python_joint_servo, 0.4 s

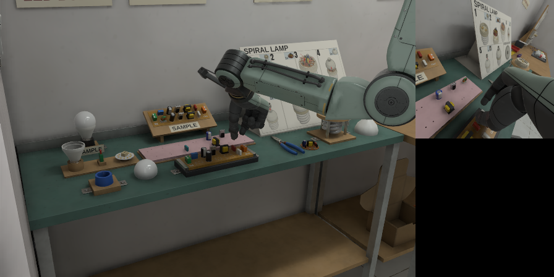R joints 29 2 97 -42 -93 105, 392 -345 72, 17 -22 -96, -69 -72 4, 7, tips 19 38 149, 21 74 150, 8 52 89, -13 49 79. Torso joints 757. Base. Camera 482 715 472, 0 -93 -37, -100 0 1
arm.servo_j([0.513, 0.034, 1.693, -0.729, -1.631, 1.826])
arm.gripper.move(0.007)
arm.move_thumb(0.019, 0.038, 0.149)
arm.move_index(0.021, 0.074, 0.150)
arm.move_middle(0.008, 0.052, 0.089)
arm.move_ring(-0.013, 0.049, 0.079)
torso.move(0.757)
base.move(0.000, 0.000, 0.000)

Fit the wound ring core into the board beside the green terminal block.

arm.servo_j([0.695, 0.020, 1.723, -0.597, -1.335, 1.273])
arm.move_thumb(0.020, 0.037, 0.149)
arm.move_middle(0.008, 0.053, 0.089)
arm.move_ring(-0.013, 0.049, 0.080)
